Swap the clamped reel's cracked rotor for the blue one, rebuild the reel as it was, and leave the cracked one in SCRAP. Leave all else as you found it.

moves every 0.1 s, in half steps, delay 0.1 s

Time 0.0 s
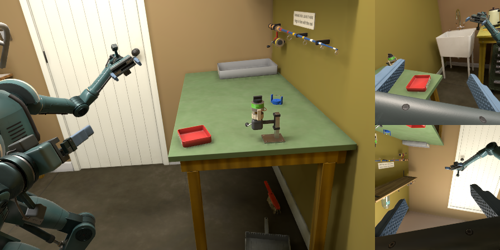C524 R433562383520507598407532517110e374616336 L434563543542507410415539463110e356605571

hold
R500496500 L500496500
R500486500e500486500 L500486500e500486500
R500472500e500472500 L500474500e500472500
R500460500e500460500 L500460500e500460500
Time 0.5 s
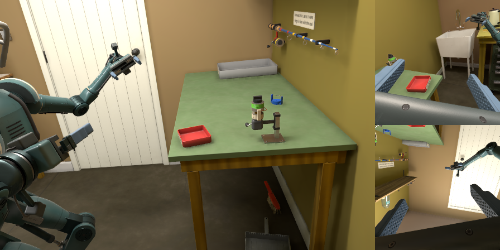C524 R433559383520507598407532517110e375615336 L434560543542507410415539463110e356604571

R500452500e501454498 L500452500e502454501
R500448500e503450497 L500446500e502452501
R500454500e502454499 L500452500e500456500
R500454500e500454500 L500454500e500454500
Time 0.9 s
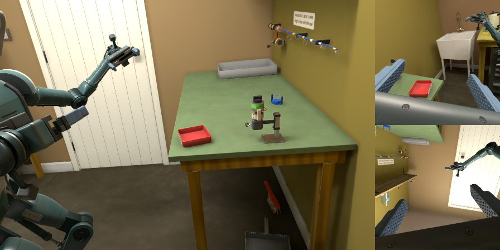C524 R433549383520507598407532517110e375605335 L434550543542507410415539463110e356595571

R500456500e500456500 L500458500e500456500
R500456500e500458500 L500458500e500458500
R500458500e500458500 L500458500e500458500
R500458500e500458500 L500458500e500458500
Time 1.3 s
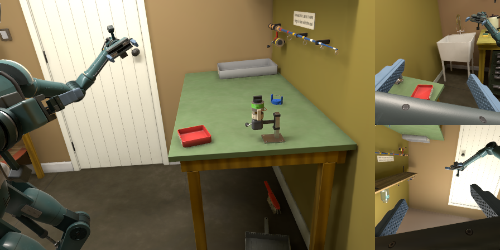C524 R433540383520507598407532517110e375596335 L434541543542507410415539463110e356585571

R500460500e500460500 L500460500e500460500
R500462500e500460500 L500462500e500460500
R500462500e499462502 L500462500e498460501
R500458500e501458502 L500458500e500458500
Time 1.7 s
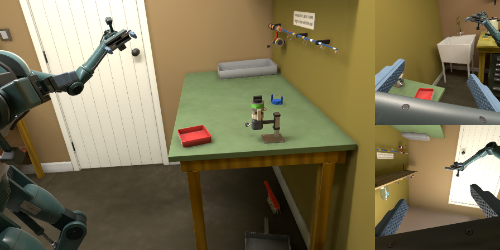C524 R433532383520507598407532517110e375587335 L434533543542507410415539463110e356577571

R500460500e499458502 L500460500e500458500
R500470500e495464504 L500468500e496464499
R500482500e495478504 L500482500e496478499
hold
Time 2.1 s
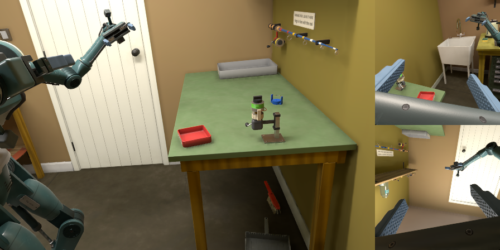C524 R433524383520507598407532517110e375579336 L434525543542507410415539463110e356568571

hold
hold
hold
hold
B502501499
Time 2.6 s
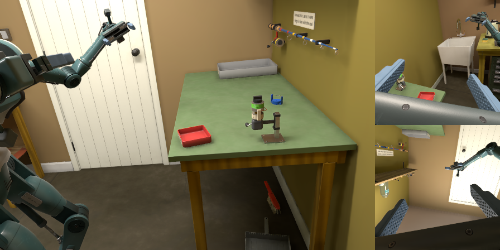C524 R433524383520507598407532517110e374578336 L434525543542507410415539463110e356567571

B508505495
B518510490
B528516484
B537521479
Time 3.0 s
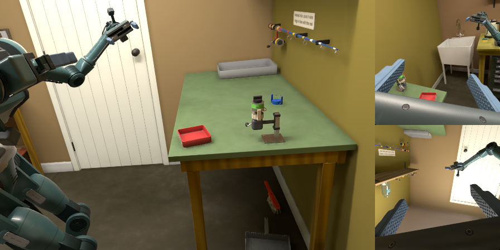C524 R436524384522507597407533519110e375578338 L439525544541507409415539465110e360567573

B545526474
B551529471
B556531468
B560533466
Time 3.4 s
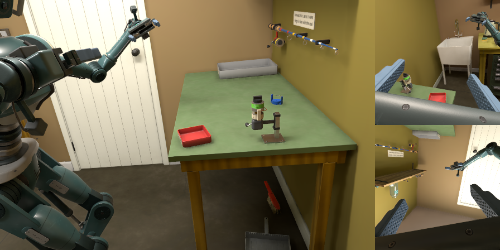C524 R447524391529507595409532526110e382578348 L462525551534507406412539472110e383567584

B561534465
B561533465
B560532465
B557531467
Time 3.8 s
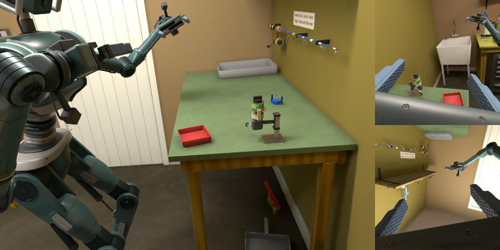C524 R462524399539507592412532535110e393578363 L494525556524507403410539481110e418567597

B551529471
B544525475
B537521479
B528516483
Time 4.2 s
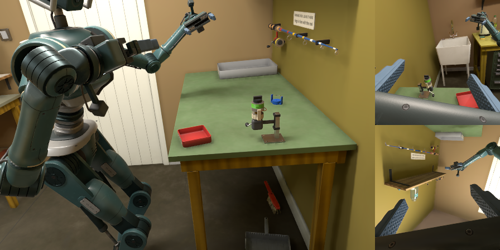C524 R475524404546507588415532542110e404578374 L520525558516507402409539488110e449567605

B519511488
B509505495
hold
B500500500
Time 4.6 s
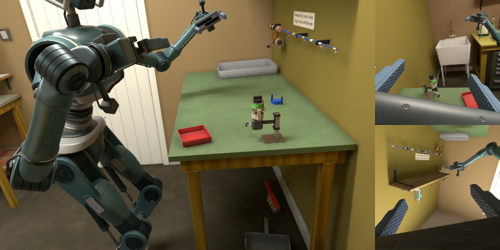C524 R479524405549507587416532544110e409578378 L528525558513507401408539491110e462567608

B501501499
B503502498
B504503498
B505503497
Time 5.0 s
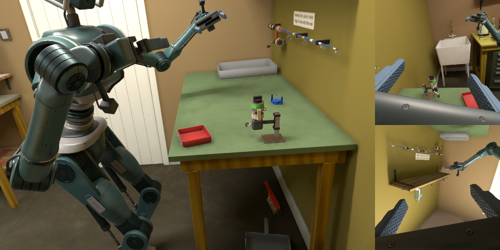C524 R479524405549507587417532545110e409578379 L529525558513507401408539491110e463567608

B505503497
B506503497
B507504497
B507504496
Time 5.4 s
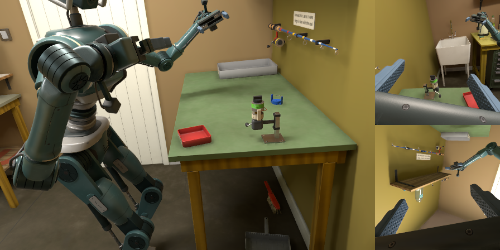C524 R481524406550507586417532545110e410578380 L532525558512507401408539492110e466567608

B507504495
B508505495
B509505495
B509505495
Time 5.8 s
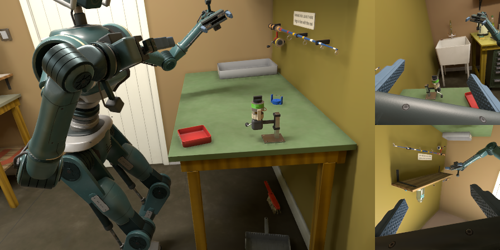C524 R483524406551507586418532546110e412578381 L536525558511507401408539493110e470567609

B509505495
B509506495
B510506494
B510506494
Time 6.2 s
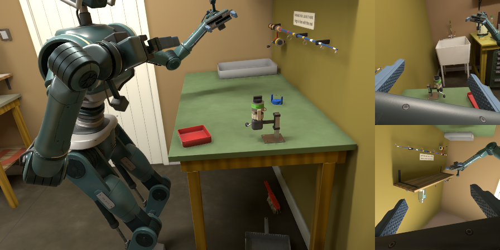C524 R485524407552507585418532548110e414578383 L541525558509507401408539494110e476567610

B510506494
B509505495
B509505495
B509505495
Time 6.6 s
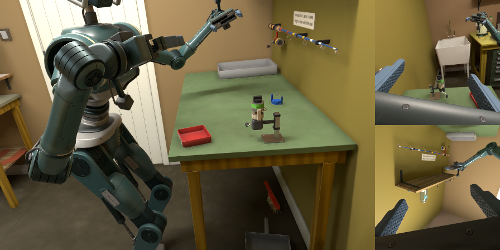C524 R488524408554507584419532549110e416578385 L546525557507507401408539496110e482567611

B509506494
B509505495
B509505495
B508505496
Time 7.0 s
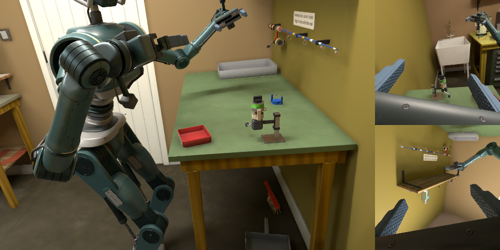C524 R491524408555507583420532550110e418578386 L550525557506507400408539497110e488567612

B507504496
B506504496
B506503496
B505503497
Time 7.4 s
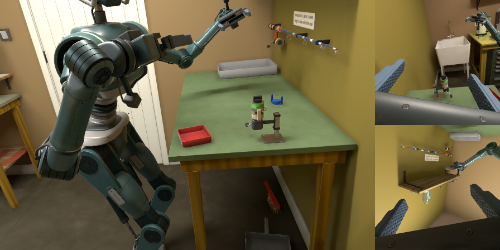C524 R492524409556507583420532551110e420578388 L554525557505507400408539498110e492567612

B505503497
B504503498
B503502498
B502501499
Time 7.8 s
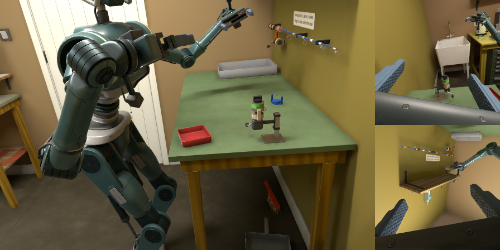C524 R494524409557507582421532552110e421578389 L557525557504507400408539499110e495567612

hold
hold
hold
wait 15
R514508513497502505460 L504512486504490505460
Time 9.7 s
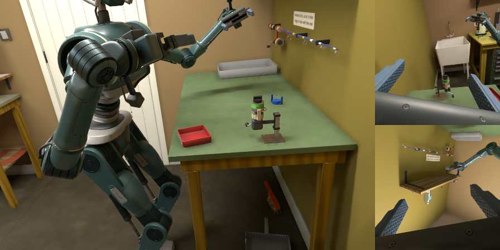C524 R494524409557507582421532552110e421578389 L557525557504507400408539499110e496567612

R532518526493506510460 L509524473506480513460
R553530541488510518460 L510532462509472518460
R567540554486512525466 L510534460510468520500
R576546562483514528500 L510538460510468520500
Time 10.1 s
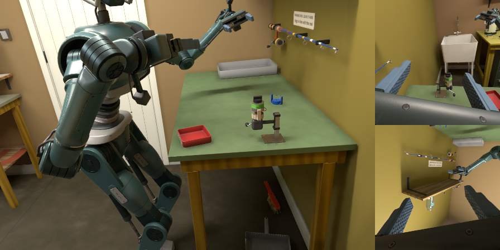C524 R500528414559515579421529553087e421576388 L558529552515512402406532489086e492570615

R576544564483514528500 L509538464509468518500
R568538556484512525500 L505534472509472516500
R557534548487512520500 L502528479508478514500
R550532544489512520500e520422476 L501526481508480512500
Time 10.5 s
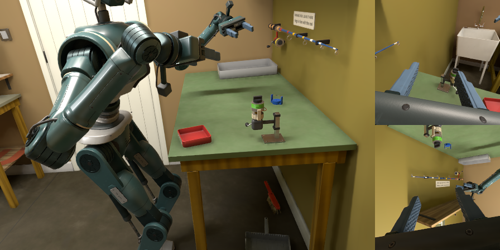C524 R515537427561536571421520557062e422562381 L560537544534522409407521470064e487571619

R544528539488510518500e540450487 L501526481506480513500
R540526532488510518500e558490498 L500524485506480513500
R540524532490510517500e578520511 L498524486505482511500
R544528539489510520500e593528520 L496528487508480512500
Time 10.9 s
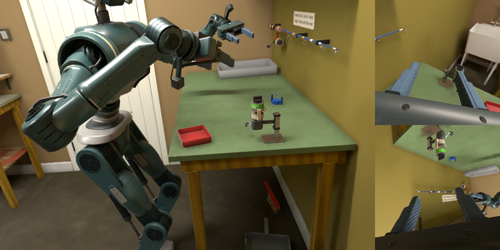C524 R524543435560549563423515562062e429552378 L560542540545530416410514458064e485569621

R551534550484514525500e612518529 L496538485509474516500
R557536557481516528500 L491542484510470520500
R556536557481516530500 L487544483510468520500
R551534556481516530500e607482547 L483544484512468520500
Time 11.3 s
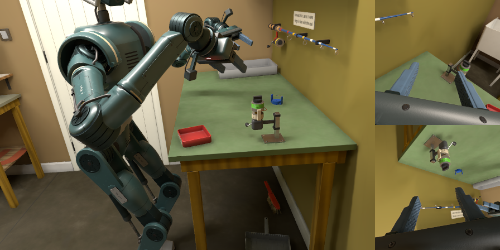C524 R535550445555566552426509567062e452556383 L559549537555540427418507443064e485568623

R547532557480516531500e603476554 L479544485512468520500
R545526556480516531500e599476566 L474544489510468520500
R543524557481514530500 L471544492510468520500
R539522558481514530500 L469544492510468520500
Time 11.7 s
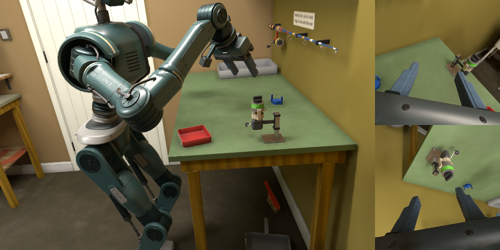C524 R545557456543583536433503574062e474552395 L554558534563554444433502426064e487568620

R535518557481514530500 L467542495510468520500
R533514559481516530500 L467540495510468520500
R531512560481514530500e558442581 L470536496509472516500
R531512558481514530500e550428583 L478526496506482513500
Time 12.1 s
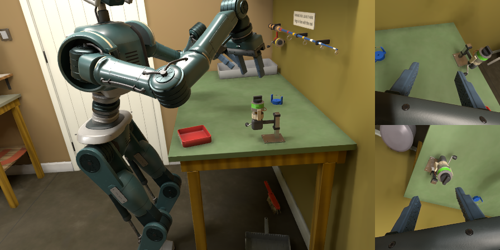C524 R553561468526594520441499581062e491545412 L548567533566566463451500413064e492571614

R528508556481514530500e543422594 L489512497504492507500e509506489
R526506555483514528500e534432600 L498502499e504502493
R521504544485512521500e524452593 L500500500500500500500
R514504529490508515500e514472573
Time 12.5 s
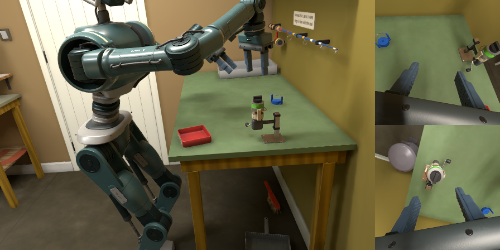C524 R559562480507600505450499587062e500530432 L545570532565571471459500409064e495572610

hold
hold
R500500500
hold
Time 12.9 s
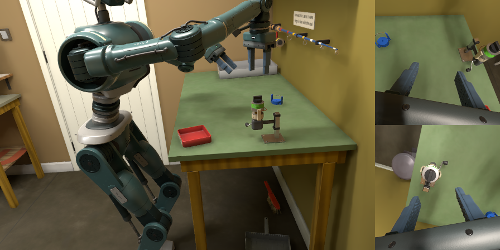C524 R561563483500600500453500588062e502527441 L545570532565571471459500409064e495573610

R500502500500510500500
R499508496500530500500
R498514494500556500500
R498520494498582501500
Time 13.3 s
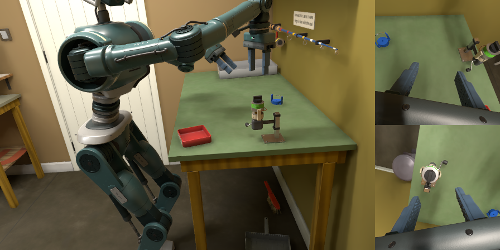C524 R560563483500600500462500592062e502527441 L545570532565571471459500409064e495573610

R498524492498598501500
R496528493501604502500
R497526490501606502500
R497526490498606501500
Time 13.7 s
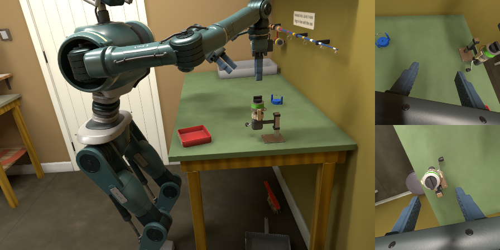C524 R560568482500600500526500597062e501530438 L545570532565571471459500409064e495573610

R498526492498606501500
R496526493500606500500
R496526493501606502500
R497526490501606502500
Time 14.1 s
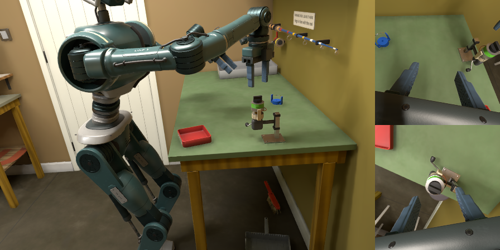C524 R559574480500600500585500553062e501534435 L545570532565571471459500409064e495572610

R498526492499606502500
R496526493498606501500e498526494
R496524495498594501500
R498520494500576500500
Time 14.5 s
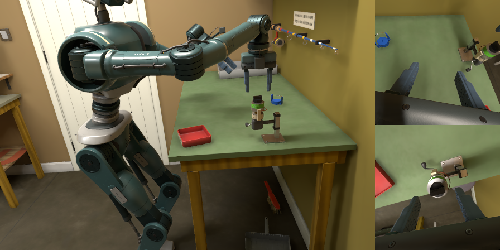C524 R559579479500600500598500480062e500538434 L545570532565571471459500409064e495572610

R498512494500550500500
R499506496500524500500
R500500500
hold
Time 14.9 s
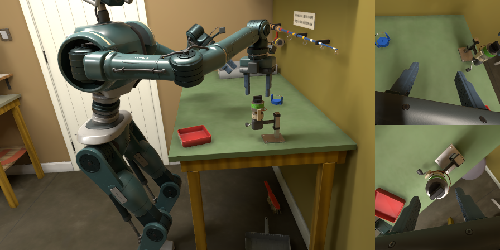C524 R558582478500600500583500444062e500541432 L545570532565571471459500409064e495572610

hold
hold
R501512502500502500479
R503522503501504502500
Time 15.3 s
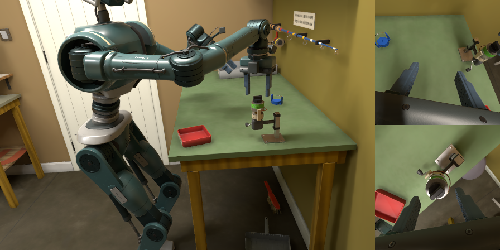C524 R558582478500600500583500443062e500541433 L545570532565571471459500409064e495572610

R503528503501504502500
R502522501500504500500
R500518500
R500512500
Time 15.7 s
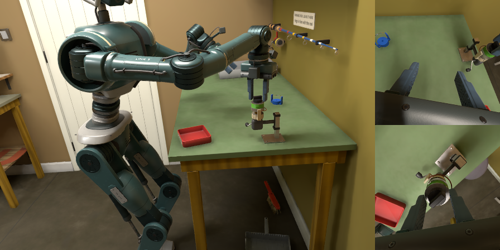C524 R559587478500600500581500441041e500543433 L545570532565571471459500409064e495572610

hold
hold
R502500499500500500478
hold
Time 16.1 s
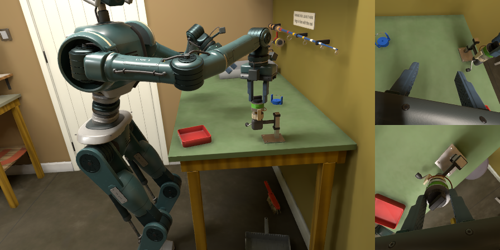C524 R559588478500600500581500441041e500544433 L545570532565571471459500409064e495572610

hold
hold
R502500499500496500500
R502500499499476498500
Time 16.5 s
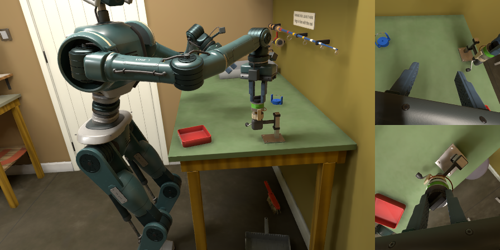C524 R558588479499600500581500441029e500544434 L545570532565570471459500409064e495572610

R502500499499452498500
R502500499501420498500
R502500499501396498500
R502500499501384498500
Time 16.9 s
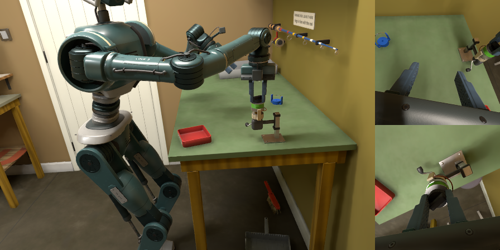C524 R558588479499600500598501478029e500543433 L545570532565570471459500409064e495572610

R502498499503382497500
R502498499503384497500
R502498499503382497500
R502498499506382498500
